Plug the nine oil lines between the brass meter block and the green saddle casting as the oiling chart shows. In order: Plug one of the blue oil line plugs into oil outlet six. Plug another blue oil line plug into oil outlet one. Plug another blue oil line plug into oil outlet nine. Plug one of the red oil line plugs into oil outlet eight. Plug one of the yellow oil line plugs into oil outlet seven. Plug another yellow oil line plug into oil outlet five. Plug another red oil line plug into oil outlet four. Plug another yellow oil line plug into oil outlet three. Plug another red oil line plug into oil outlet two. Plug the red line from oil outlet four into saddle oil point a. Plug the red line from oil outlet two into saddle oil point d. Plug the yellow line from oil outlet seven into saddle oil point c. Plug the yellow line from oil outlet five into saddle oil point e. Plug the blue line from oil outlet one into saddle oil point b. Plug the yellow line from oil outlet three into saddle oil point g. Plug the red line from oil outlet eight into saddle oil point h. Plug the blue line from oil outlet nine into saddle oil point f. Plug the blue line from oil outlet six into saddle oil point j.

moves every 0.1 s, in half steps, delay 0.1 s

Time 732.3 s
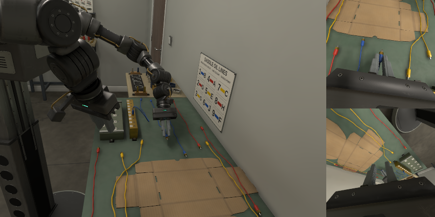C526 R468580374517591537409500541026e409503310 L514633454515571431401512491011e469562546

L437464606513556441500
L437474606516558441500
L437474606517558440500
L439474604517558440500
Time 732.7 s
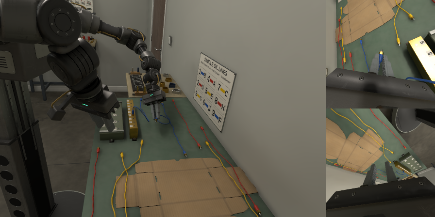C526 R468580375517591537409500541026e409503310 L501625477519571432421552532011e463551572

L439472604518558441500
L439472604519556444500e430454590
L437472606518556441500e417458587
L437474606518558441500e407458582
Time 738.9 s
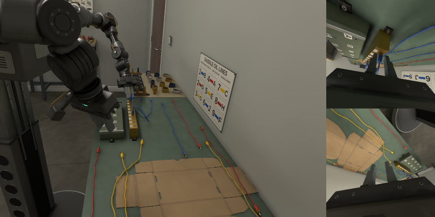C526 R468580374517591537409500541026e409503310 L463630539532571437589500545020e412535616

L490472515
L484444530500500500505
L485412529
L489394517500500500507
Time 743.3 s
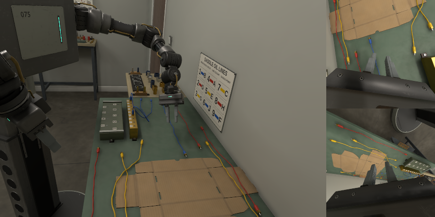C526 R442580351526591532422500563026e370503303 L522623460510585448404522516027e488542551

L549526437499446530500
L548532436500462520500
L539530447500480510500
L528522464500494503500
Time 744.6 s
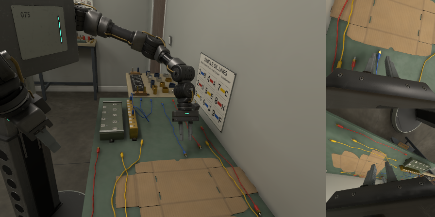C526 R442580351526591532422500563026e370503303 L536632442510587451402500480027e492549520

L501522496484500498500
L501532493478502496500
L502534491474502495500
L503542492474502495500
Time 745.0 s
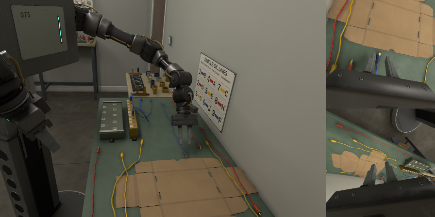C526 R442580351526591532422500563026e370503303 L537637440511580441402500481027e490555523

L502546494477500494500
L501536496
L498526499496500499500
L500514500498500499500
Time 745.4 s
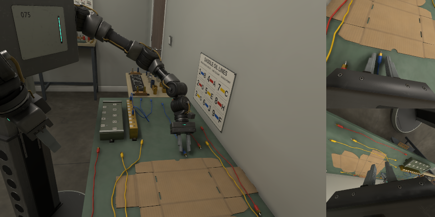C526 R442580351526591532422500563026e370503303 L537646439513571431402500481027e485565523

L500510500
hold
hold
L498500499500500500473
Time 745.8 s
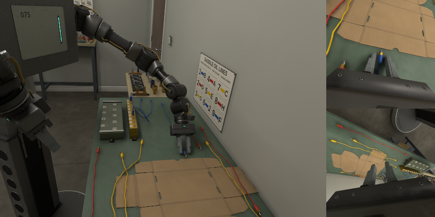C526 R442580351526591532422500563026e370503303 L537647440513571430402500481027e485566522

hold
L500500500
hold
hold
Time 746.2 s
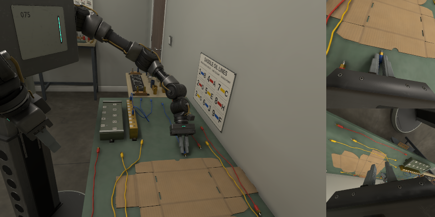C526 R442580351526591532422500563026e370503303 L537647439513571430402500481011e485566522

hold
L500464500
L498430503501504496500
L484418518505522481500e519444560
L465426528507542465500e516438571
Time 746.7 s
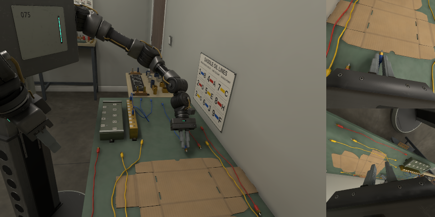C526 R443580351526591532422500563026e370503303 L536638440514571431401504484011e486563527

L454448535507554455500
L452468539508558451500
L452476539508560448500
L453478537507560449500
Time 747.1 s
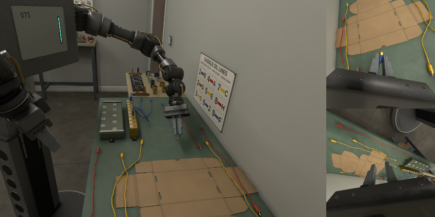C526 R442580351526591532422500563026e370503303 L527628448511571431410537524011e488552542

L453478537505558451500
L453476537505558451500
L452478539507558449500
L452476539505560448500e490462543
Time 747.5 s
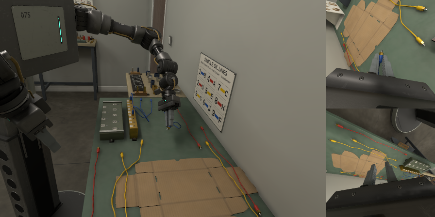C526 R442580351526591532422500563026e370503303 L516623456507571430449563559011e486545553

L453476537504560450500e488464541
L453478537504558450500e485468542
L452478539502558448500
L453478537502558448500
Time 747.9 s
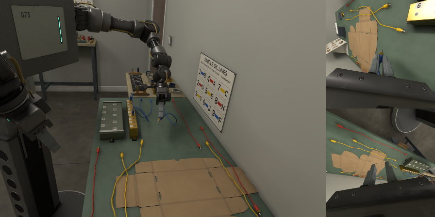C526 R442580351526591532422500563026e370503303 L506618464504571430506570571011e483537562

L453478537501558450500
L452478539501558450500
L453476537501558450500
L453478537499558449500
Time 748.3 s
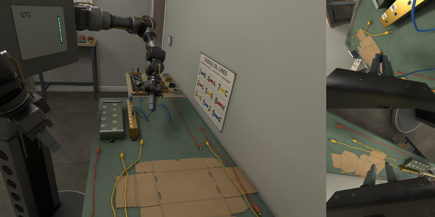C526 R442580351526591532422500563026e370503303 L496613473501571430560556557011e478532572

L454478535499558449500e472476539
L453478537499558449500
L453478537498558450500
L454486533498556450500
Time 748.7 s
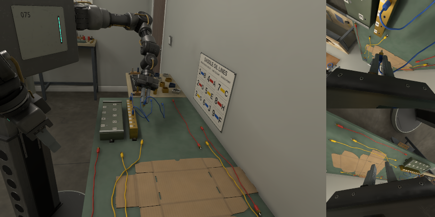C526 R442580351526591532422500563026e370503303 L485608481498571430594524522011e472528581

L463514514498542463500
L474540495497528478500
L487542487499514489500
L496528489
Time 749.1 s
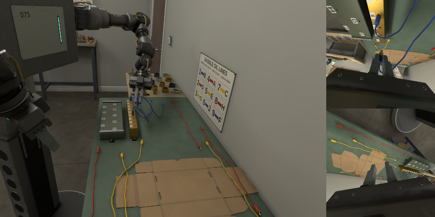C526 R442580351526591532422500563026e370503303 L478612483496571429600500494011e468529585

L498514493
L498506499
L500502500
hold
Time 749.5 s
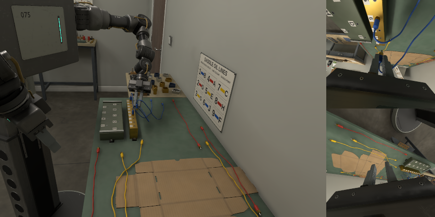C526 R442580351526591532422500563026e370503303 L478615482496571429600500494011e470532583

hold
hold
hold
hold
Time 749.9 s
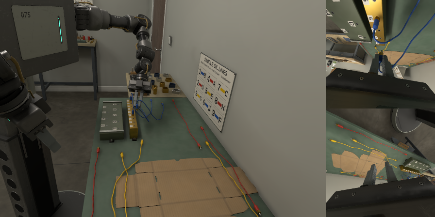C526 R443580351526591532422500563026e370503303 L478615481496571429600500494011e470532583

L498500483
L497502465e525504471
L497506452e536506454
L498512445
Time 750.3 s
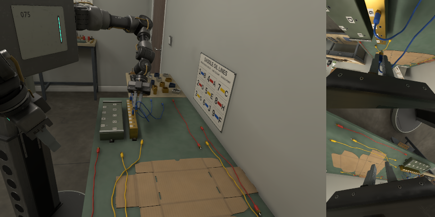C526 R442579351526591532422500563026e370503303 L477615477496571429600500494011e472532580

L497528455
L497542472
L499544489
L498538499
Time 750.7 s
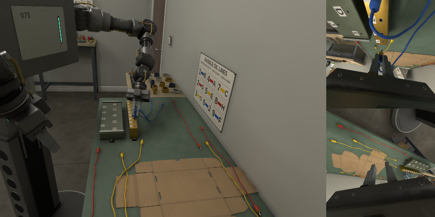C526 R442580351526591532422500563026e370503303 L477622468496571430600500494011e479537570

L500526503
L500516500
L501510498
L498508499
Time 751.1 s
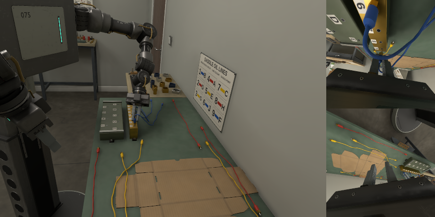C526 R442580351526591532422500563026e370503303 L477628468496571429600500494011e479541568

L499508502
L499508502
hold
hold
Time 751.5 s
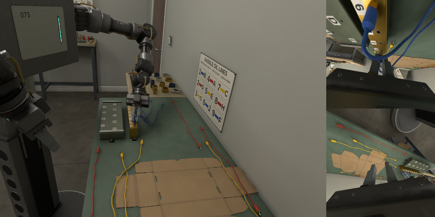C526 R442580351526591532422500563026e370503303 L477628468496570429600499494011e479542568

hold
hold
hold
hold
L500508500
